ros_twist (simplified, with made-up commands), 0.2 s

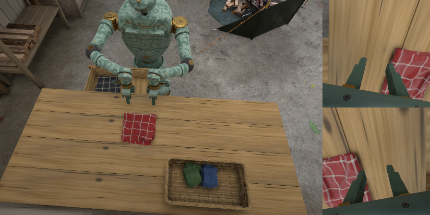R 646 -48 855, 24 -1 -97, -97 -1 -24, 40. L 644 118 857, 24 0 -97, 97 -1 24, 38. Base. Camera 1256 190 1900, -48 -2 -88, -6 100 1

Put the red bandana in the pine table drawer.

right_twist: {linear: {x: 0.159, y: -0.016, z: -0.050}, angular: {x: 0.00, y: 0.00, z: 0.00}}
right_gripper: {position: 0.040}
left_twist: {linear: {x: 0.161, y: -0.022, z: -0.045}, angular: {x: 0.00, y: 0.00, z: 0.00}}
left_gripper: {position: 0.038}
cmd_vel: {linear: {x: 0.000, y: 0.000}, angular: {z: 0.00}}
